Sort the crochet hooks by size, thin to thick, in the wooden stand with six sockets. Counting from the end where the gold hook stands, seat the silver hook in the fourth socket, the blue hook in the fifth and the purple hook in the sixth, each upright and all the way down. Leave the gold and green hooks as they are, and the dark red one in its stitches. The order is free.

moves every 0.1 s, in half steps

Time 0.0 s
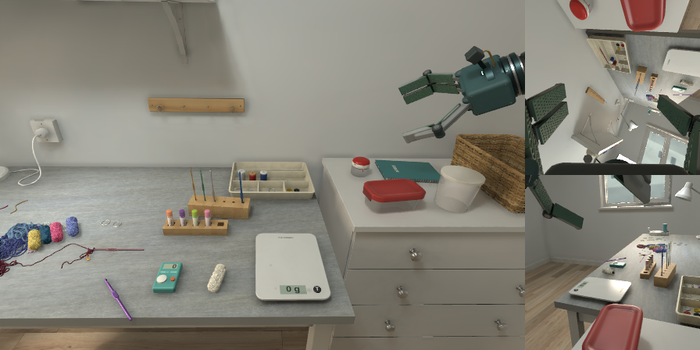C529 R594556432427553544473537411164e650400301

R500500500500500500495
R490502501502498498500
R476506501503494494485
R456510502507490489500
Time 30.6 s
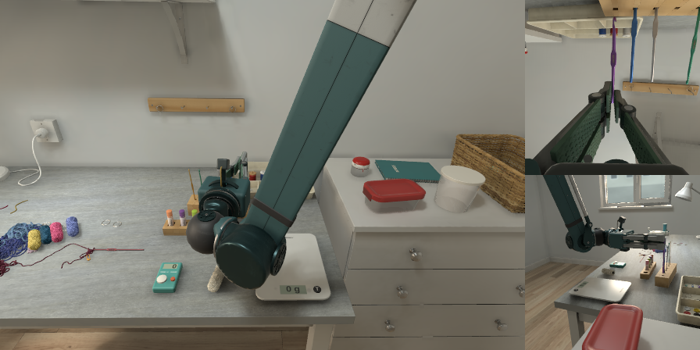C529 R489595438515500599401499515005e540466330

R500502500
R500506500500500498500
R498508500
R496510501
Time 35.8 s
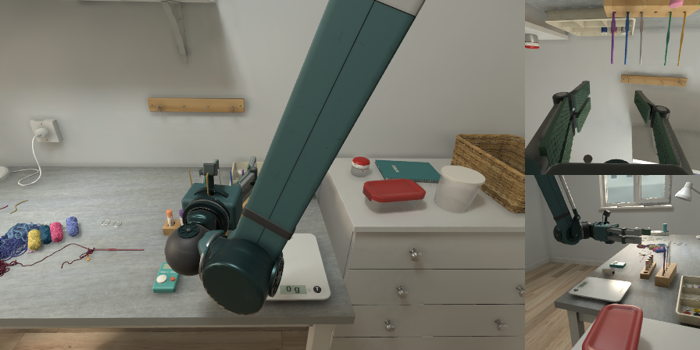C529 R486589418515501599401500515089e540457316

R498454488504500499540
R499470492504500499540
R499484496504500499533
hold
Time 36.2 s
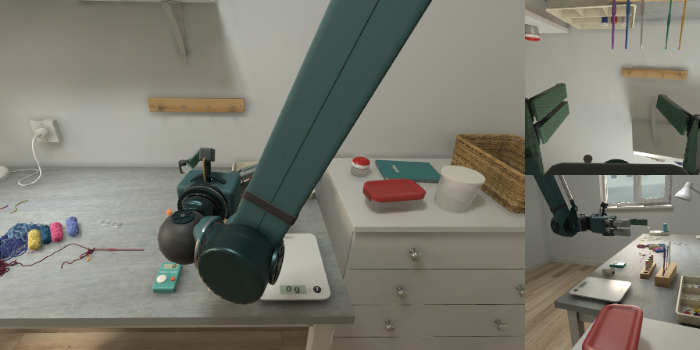C529 R485579415515500599401500515164e543452313

hold
hold
hold
hold
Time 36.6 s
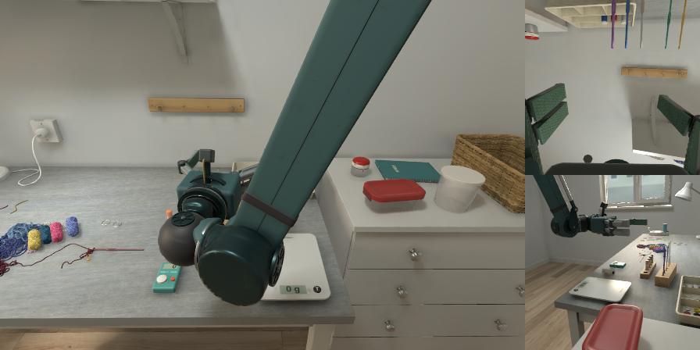C529 R485580415515499599401500515164e543452313

hold
hold
hold
hold
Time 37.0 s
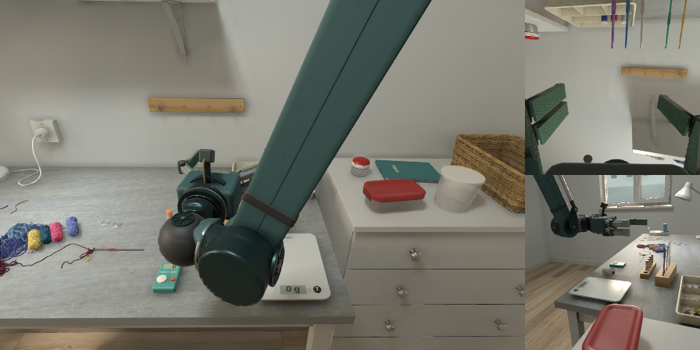C529 R485580415515499599401500515164e543452314

hold
hold
hold
hold
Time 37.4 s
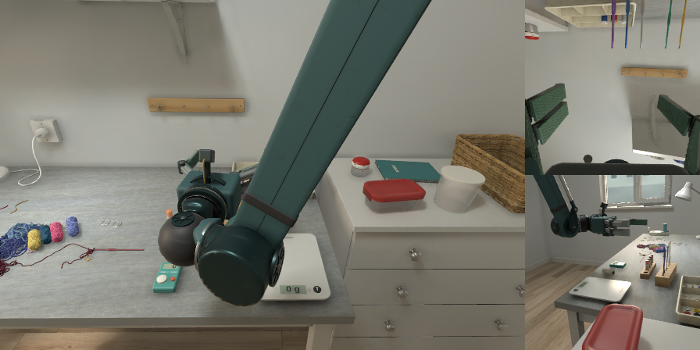C529 R485580415515499599401500515164e543452314

done
